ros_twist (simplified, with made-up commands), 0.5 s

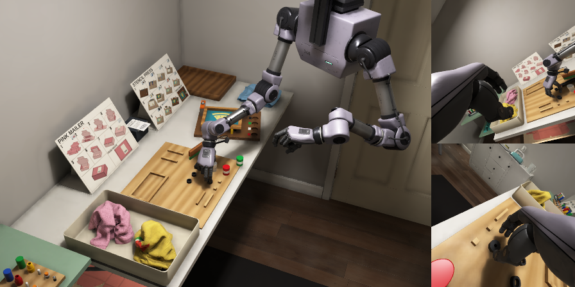R 511 -185 58, 0 0 -100, 72 69 0, 40, tips 15 19 124, 23 75 125, 5 74 125, -11 40 66, -27 37 59. L 434 181 411, 35 -41 -84, -54 65 -54, 40, tips 15 -19 124, 23 -74 126, 5 -74 125, -11 -40 66, -27 -38 59. Base. Camera 1491 1156 1450, -49 -65 -59, -80 60 1

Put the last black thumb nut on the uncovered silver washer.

right_twist: {linear: {x: 0.000, y: 0.000, z: -0.011}, angular: {x: -0.02, y: 0.00, z: 0.01}}
right_gripper: {position: 0.040}
right_thumb: {thumb_x: 0.000, thumb_y: 0.000, thumb_z: 0.000}
right_index: {index_x: 0.000, index_y: 0.000, index_z: 0.000}
right_middle: {middle_x: 0.000, middle_y: 0.000, middle_z: 0.000}
right_ring: {ring_x: 0.000, ring_y: 0.000, ring_z: 0.000}
right_little: {little_x: 0.000, little_y: 0.000, little_z: 0.000}
left_twist: {linear: {x: 0.000, y: 0.000, z: 0.000}, angular: {x: 0.00, y: 0.00, z: 0.00}}
left_gripper: {position: 0.040}
left_thumb: {thumb_x: 0.000, thumb_y: 0.000, thumb_z: 0.000}
left_index: {index_x: 0.000, index_y: 0.000, index_z: 0.000}
left_middle: {middle_x: 0.000, middle_y: 0.000, middle_z: 0.000}
left_ring: {ring_x: 0.000, ring_y: 0.000, ring_z: 0.000}
left_little: {little_x: 0.000, little_y: 0.000, little_z: 0.000}
cmd_vel: {linear: {x: 0.000, y: 0.000}, angular: {z: 0.000}}
